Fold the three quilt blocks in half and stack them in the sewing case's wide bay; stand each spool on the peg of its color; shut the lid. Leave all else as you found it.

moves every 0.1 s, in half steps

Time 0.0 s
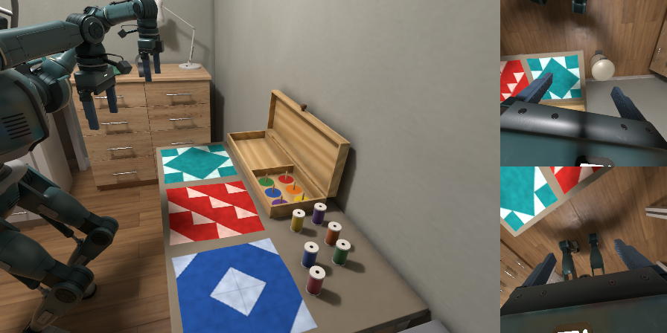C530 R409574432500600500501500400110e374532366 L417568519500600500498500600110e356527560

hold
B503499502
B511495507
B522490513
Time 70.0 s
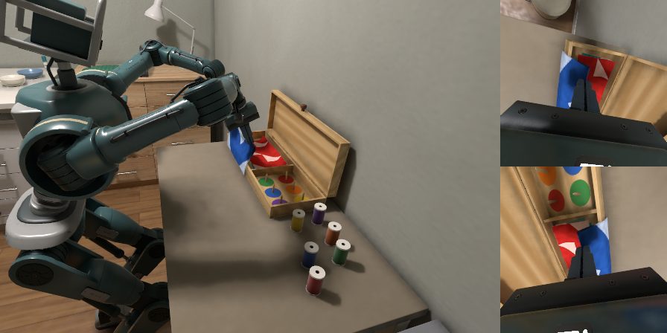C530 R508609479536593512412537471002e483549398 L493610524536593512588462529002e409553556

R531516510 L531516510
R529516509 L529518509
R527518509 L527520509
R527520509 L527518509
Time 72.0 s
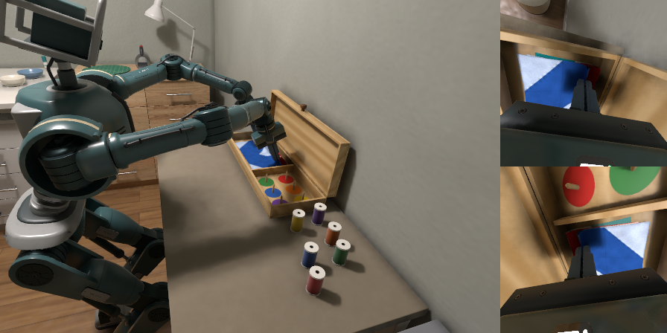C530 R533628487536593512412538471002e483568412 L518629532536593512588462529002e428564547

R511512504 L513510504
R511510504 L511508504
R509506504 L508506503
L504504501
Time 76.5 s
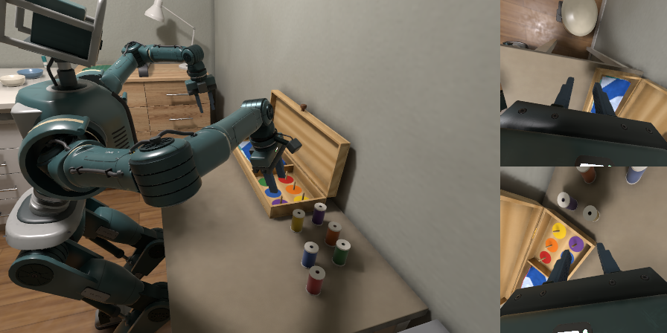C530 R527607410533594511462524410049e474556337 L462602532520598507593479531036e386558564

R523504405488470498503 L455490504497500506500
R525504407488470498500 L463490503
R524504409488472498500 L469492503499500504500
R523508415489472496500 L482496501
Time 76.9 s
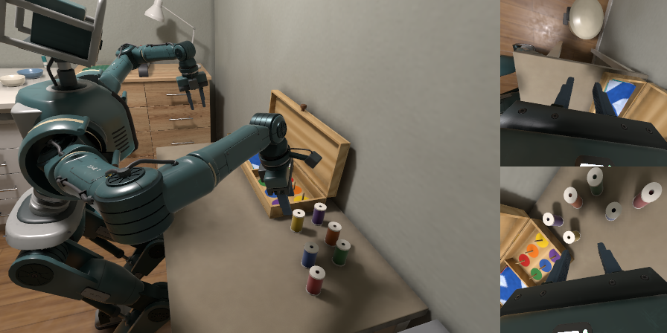C530 R532608390532594511483517403052e466562326 L453599533517598505593482531036e379560565

R522512421491472496500
R524516425491472496500e476514475
R524518425488470498500
R522518425489470496500
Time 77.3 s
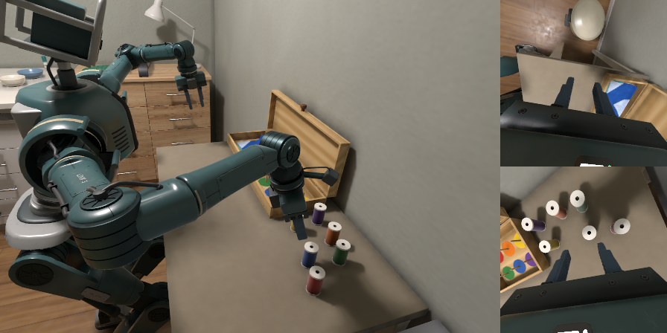C530 R537611373532594511505510401052e461566320 L453599533516599505594483531036e379560565

R521520427491472496500
R520520433491474496500
R519518440490478498500
R515516450492480499500
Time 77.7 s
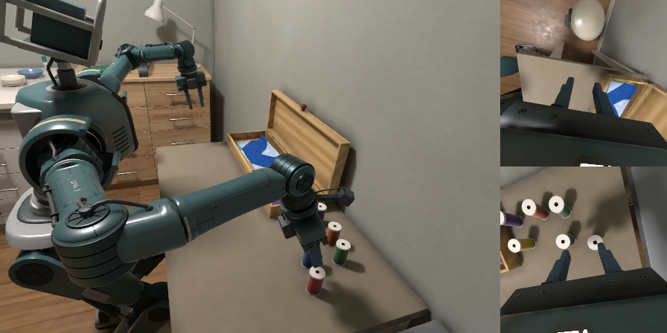C530 R541615359532594511524503403052e457570317 L453599533516599505594483531036e379560565

R513512460494484499500
R508506477
hold
hold
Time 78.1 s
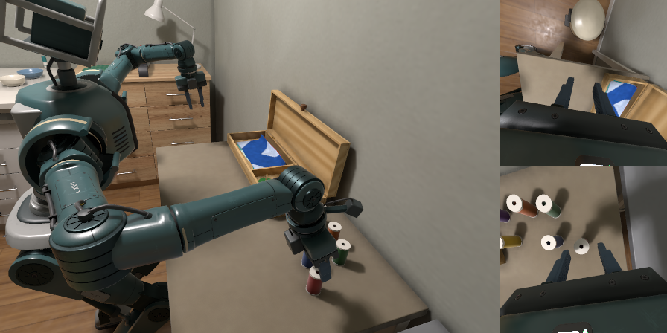C530 R543616353532594511531500405052e457570317 L453599533516599505594483531036e379560565

hold
R500506500
R502512500500504500500
R502518500500506500500
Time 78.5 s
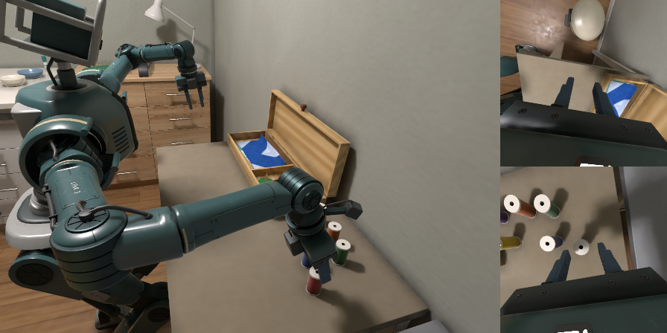C530 R543618353532594510529500404052e457571317 L453599533516599505594483531036e379560565

R504520503500508500500
R504524503500510500500
R504526503500510500500
R504526503500510498500
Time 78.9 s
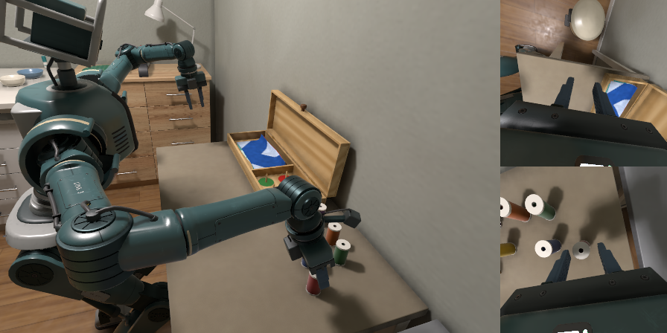C530 R544623354533594508522500403052e458571317 L453599533516599505594483531036e379560565

R504526501500510498500
R504524501500508500500
R504520503500508500500
R502518500500508500500
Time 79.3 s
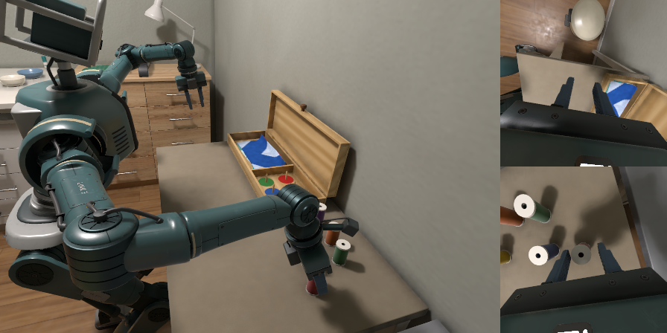C530 R545628354534594506517500401052e459572318 L453599533516599505594483531036e379560565

R502514500e502494502
R502508500500502500500
hold
hold
R500500500500500500495
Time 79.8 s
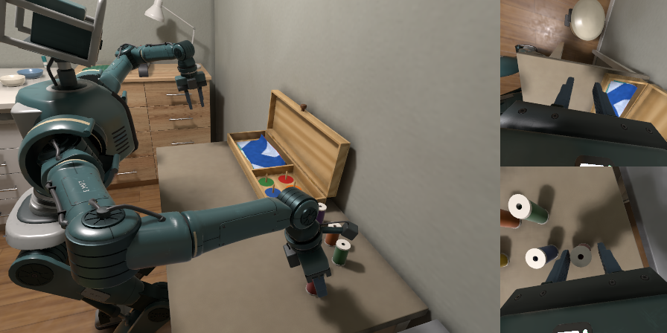C530 R545630354534594505514500401052e459571318 L453599533516599505594483531036e379560565

hold
R500500500500500500495
R500500500500500500495
R500500500500500500495
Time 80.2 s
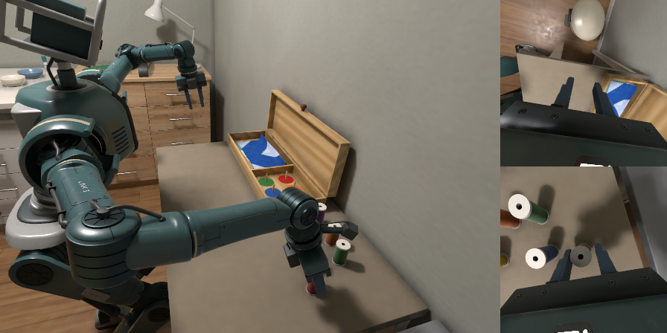C530 R545630354534594505514500401042e459571318 L453599533516599505594483531036e379560565

R500500500500500500495
R500500500500500500495
R500500500500500500495
R500500500500500500495
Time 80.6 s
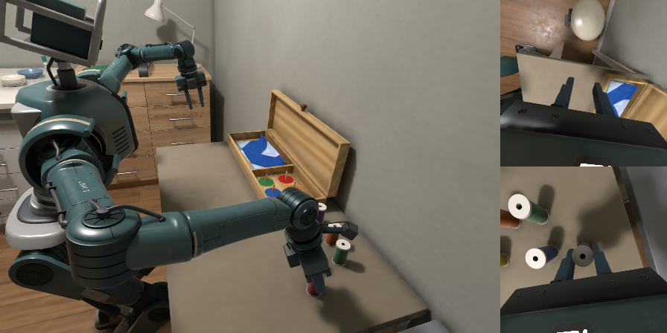C530 R545630354534594505514500401032e459571318 L453599533516599505594483531036e379560565

R500500500500500500495
hold
R500500500500500500495
R500500500500500500504
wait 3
R500486500
R500472500
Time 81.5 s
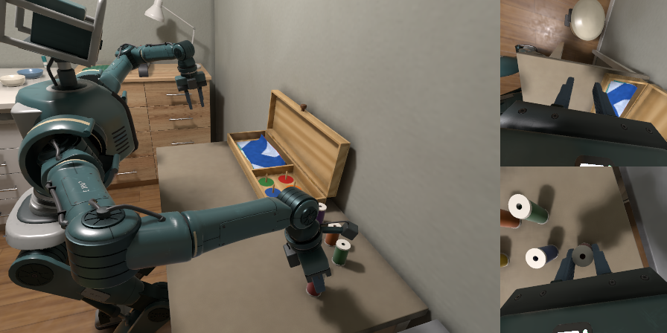C530 R545629354534594505514500401031e459571318 L453599533516599505594483531036e379560565

R500458500
R500452502
R500448502
R502448502
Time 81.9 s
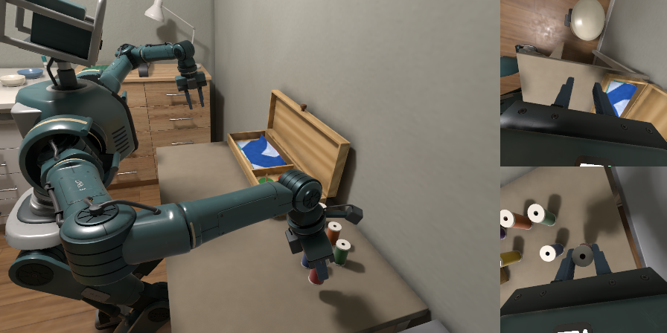C530 R545619354534594505514500401031e459570318 L453599533516599505594483531036e379560565

R502452500
R499462504
R499476518
R498488536
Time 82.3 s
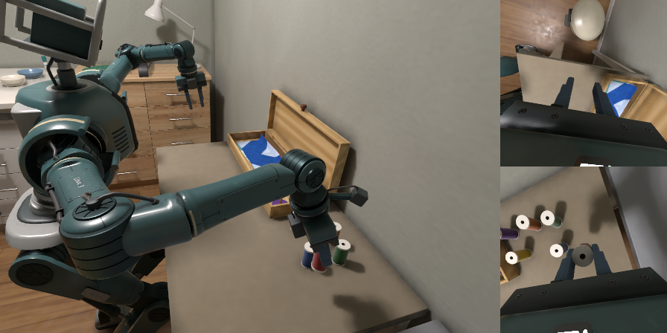C530 R545611356534594505515500401031e460568319 L453599533516599505594483531036e379560565

R495494552500498500500
R493494562500496500500
R494494568500496500500e520480522
R492494576500496500500
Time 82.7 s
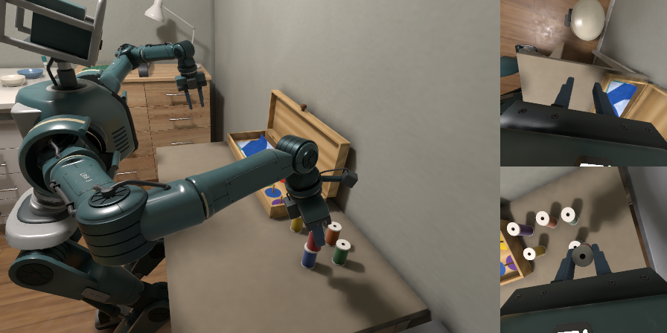C530 R544609369534594506516500401031e464565323 L453599533516599505594483531036e379560565

R493494582
R493496584500496500500
R493496584
R493496584502496500500
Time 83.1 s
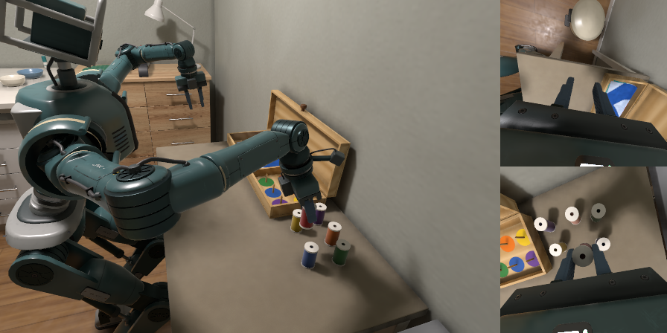C530 R542608386534594506519500402031e470561331 L453599533516599505594483531036e379560565

R493496584502496500500
R494498580500496500500e528480548
R496500581500496500500e527480552
R499500583500496500500e529484554 Le498494498
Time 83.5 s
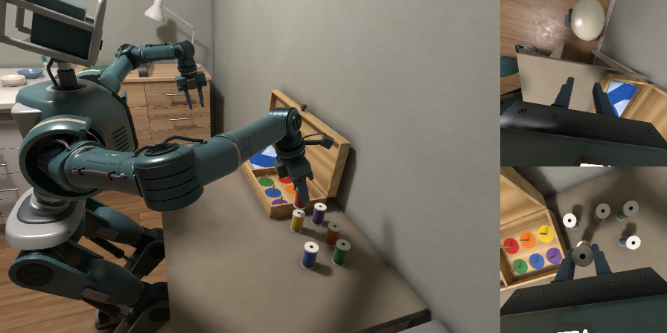C530 R541608404533594507521500402031e476557341 L453599533516599505594483531036e379560565

R501502586502496500500e530490560
R501502587502494498500e527490564
R500502589500494498500
R500502591500496500500
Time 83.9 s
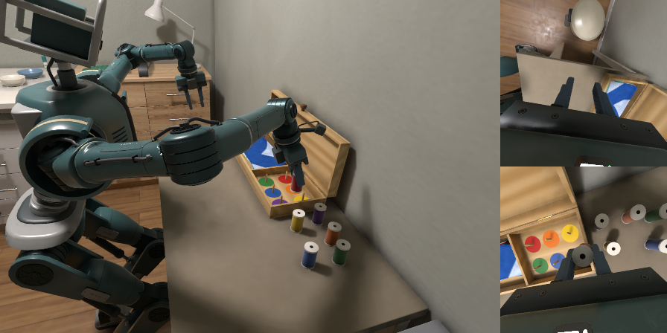C530 R541608423533594509525500403031e482555355 L453599533516599505594483531036e379560565

R500504589500496500500
R500504589500494500500
R501504586
R502506582500496498500
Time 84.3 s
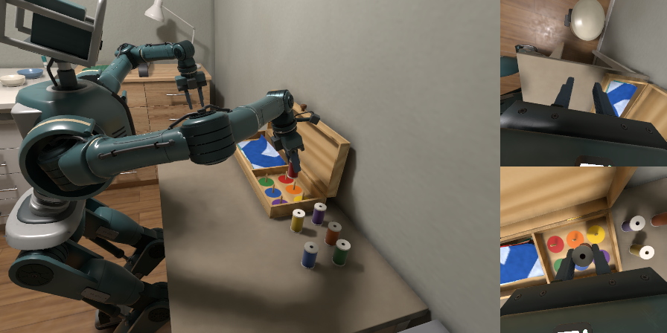C530 R541609442532594509528500404031e487556371 L453599533516599505594483531036e379560565

R502504578500496498500
R501504571502496500500
R499504563502496500500
R499506553
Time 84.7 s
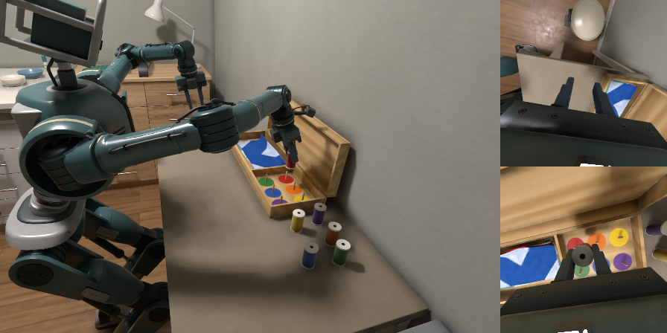C530 R541610457532594511531500405031e488558386 L453599533516599505594483531036e379560565

R500510536
R500514520
R500518512
R498518510
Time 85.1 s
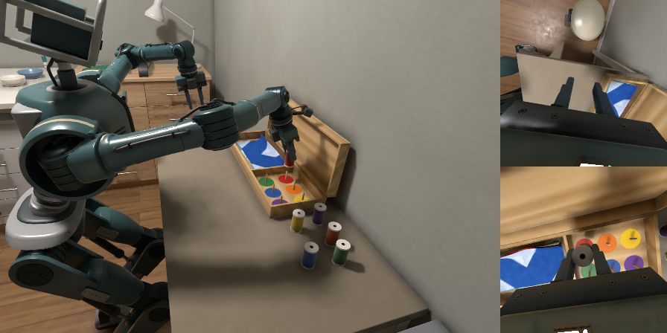C530 R541613463532594511531501405031e487560391 L453599533516599505594483531036e379560565

R498516510
R499512508
R499508504
hold
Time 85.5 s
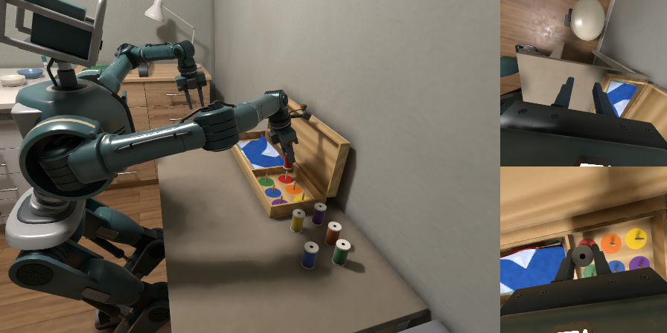C530 R541616465532594511531500405031e488561393 L453599533516599505594483531036e379560565

hold
hold
R498502498
R496504497
R497506495
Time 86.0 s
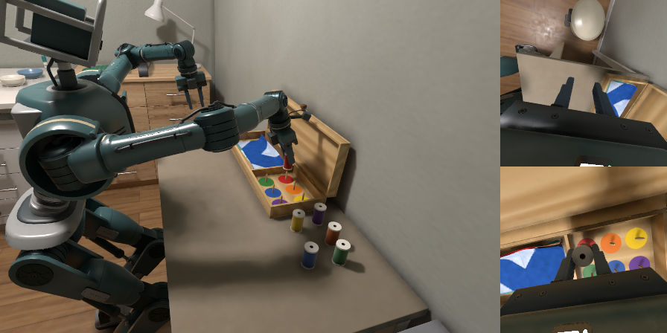C530 R541616465532594511531501405031e488561392 L453599533516599505594483531036e379560565

R499508496
R498510498
R498512500
R500514500
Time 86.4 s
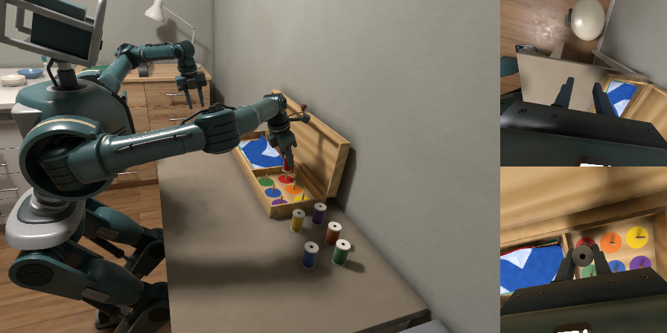C530 R540618464532594511531500405031e488562391 L453599533516599505594483531036e379560565

R500514500
R500512500
R500508500
R500506500
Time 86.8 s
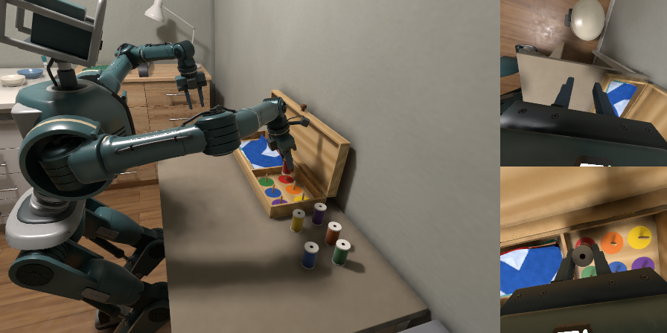C530 R540621464532594511531500405031e488563391 L453599533516599505594483531036e379560565

hold
hold
hold
R500504500
R500508500
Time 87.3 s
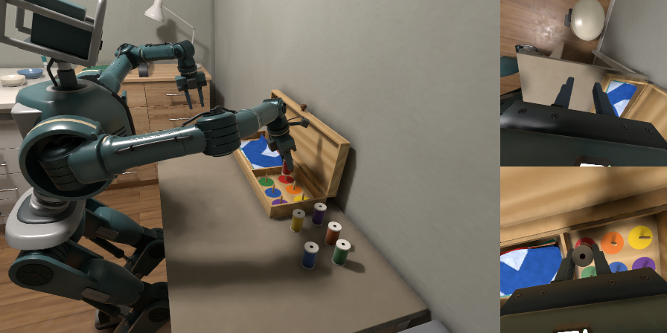C530 R540622464532594511531501405031e488563391 L453599533516599505594483531036e379560565

R500514500
R500518500
R500518500
R500518502
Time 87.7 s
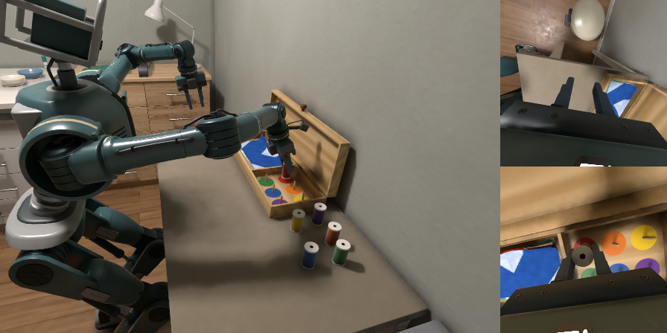C530 R540625464532594511531501405031e489565391 L453599533516599505594483531036e379560565

R500516500
R500512500e499496504
R500506500e499494504
Re500498502
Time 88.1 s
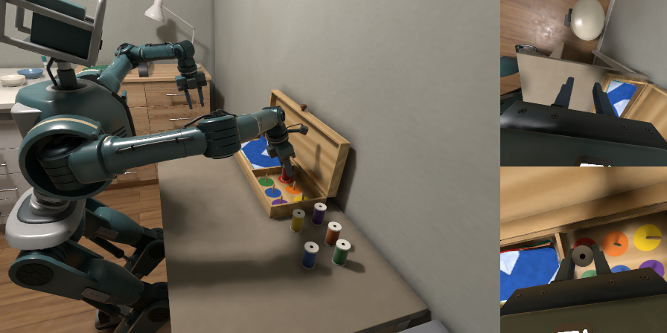C530 R540628464532594511531500405031e489565392 L453599533516599505594483531036e379560565

hold
hold
R500502500500500500511
hold
hold
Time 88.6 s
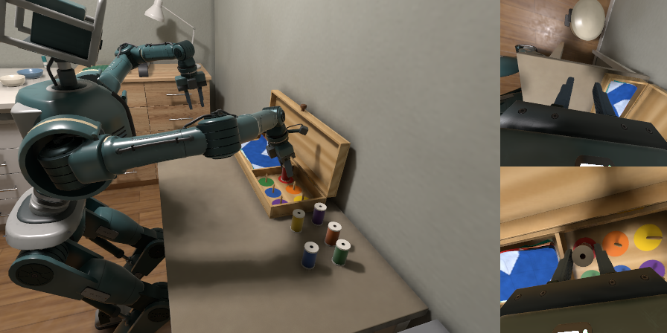C530 R540628464532594511531500405039e489565392 L453599533516599505594483531036e379560565

hold
hold
R500496500
R500492500
R498480500
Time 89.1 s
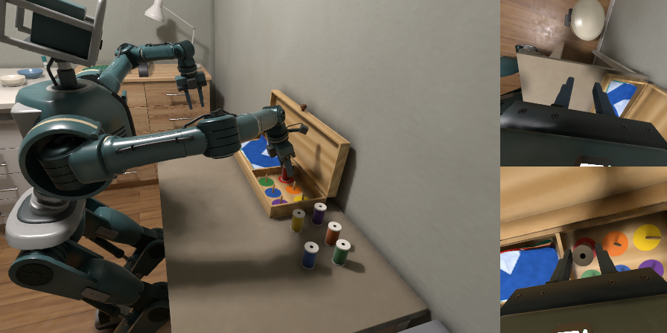C530 R540627464532594511531500405042e489565392 L453599533516599505594483531036e379560565

R496468499
R494458499
R492456497
R494460497
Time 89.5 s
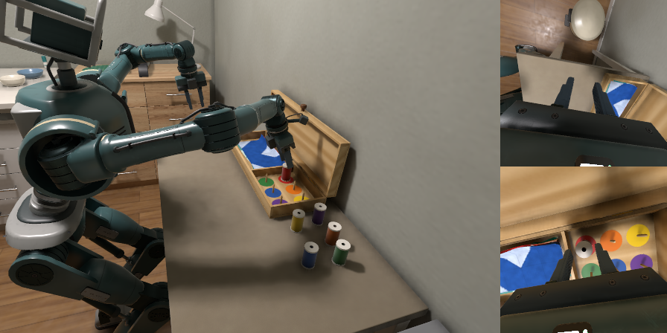C530 R539618464533594511531500405042e488561391 L453599533516599505594483531036e379560565

R496468497
R498482500
hold
hold
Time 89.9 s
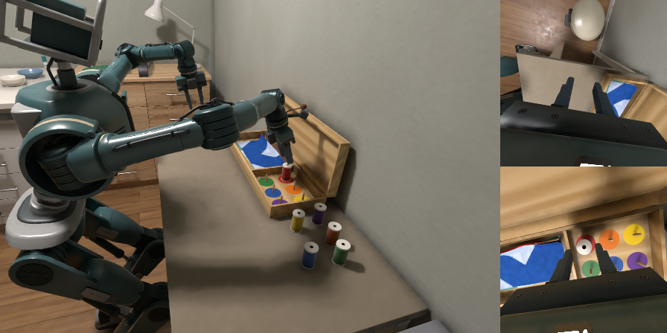C530 R538615464532594511531500405042e487559390 L453599533516599505594483531036e379560565

R500498480500500500503
R501496460500500500504
R502494441
R502494431
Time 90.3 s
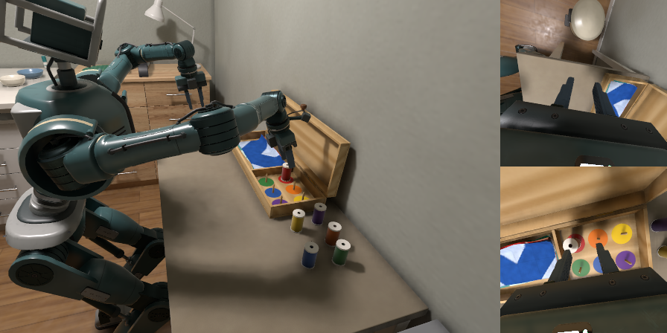C530 R539614454533594511531501405046e488558383 L453599533516599505594483531036e379560565

R502492423
R500492419498500500504
R502494419
R504496421
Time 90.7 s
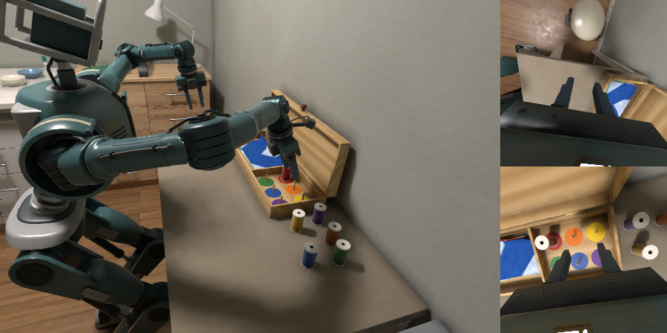C530 R539612437533594511531500405050e486557367 L453599533516599505594483531036e379560565

R504502423
R503506425
R504506423e480504440
R506508422e478504441
